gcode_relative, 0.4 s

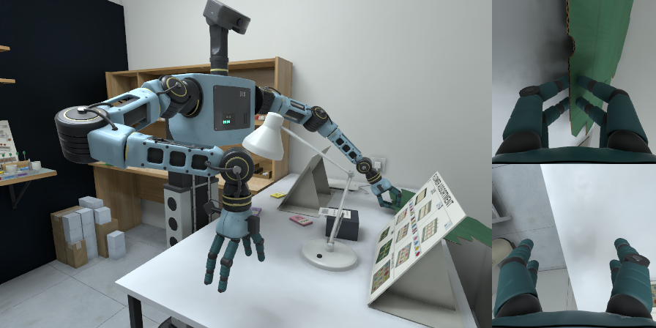R 394 -322 879, 0 0 -100, 1 100 0, 112, tips 19 -66 131, 19 66 131, -19 66 131, -19 -66 131. L 566 582 788, 62 18 -77, 75 17 64, 3, tips 19 11 128, 19 -8 127, -19 -8 127, -19 10 128. Base. Camera 719 -720 1212, -59 78 -21, 80 61 1

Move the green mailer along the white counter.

T2 G91 G1 X8.1 Y-1.5 Z5.4 A0.6 B-2.6 C0.1 S0.3
T2 M100 (thumb) 0.0 1.7 1.2
T2 M100 (index) 0.0 -2.5 2.2
T2 M100 (middle) 0.0 -2.5 2.1
T2 M100 (ring) 0.0 2.5 1.8
